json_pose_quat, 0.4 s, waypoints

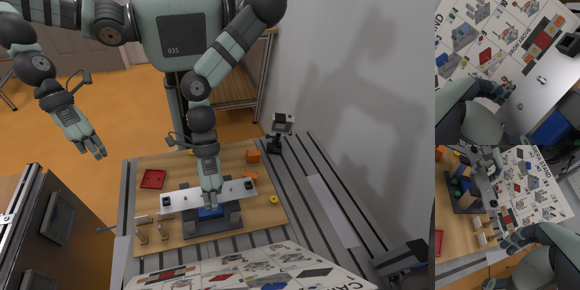R 436 -266 222, 0 -1 -100, 86 51 -1, 44, tips 12 11 105, 20 68 106, 6 68 105, -8 34 55. L 565 -8 121, 2 2 -100, -100 -1 -2, 56, tips 13 -7 105, 20 -75 106, 5 -75 106, -9 -36 47. Base. Camera 844 -40 635, -65 13 -75, 20 98 0
{"right": {"position": [0.436, -0.266, 0.222], "rotation": [0.000, 0.496, 0.868, -0.005], "gripper": 0.044, "thumb": [0.012, 0.011, 0.105], "index": [0.020, 0.068, 0.106], "middle": [0.006, 0.068, 0.105], "ring": [-0.008, 0.034, 0.055]}, "left": {"position": [0.565, -0.008, 0.121], "rotation": [0.013, -0.710, 0.704, 0.002], "gripper": 0.056, "thumb": [0.013, -0.007, 0.105], "index": [0.020, -0.075, 0.106], "middle": [0.005, -0.075, 0.106], "ring": [-0.009, -0.036, 0.047]}, "base": [0.000, 0.000, 0.000]}

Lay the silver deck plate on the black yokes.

{"right": {"gripper": 0.045, "middle": [0.005, 0.068, 0.105]}, "left": {"position": [0.564, -0.008, 0.121], "gripper": 0.063, "thumb": [0.013, -0.002, 0.105], "index": [0.020, -0.081, 0.106], "middle": [0.005, -0.081, 0.106], "ring": [-0.009, -0.036, 0.048]}}
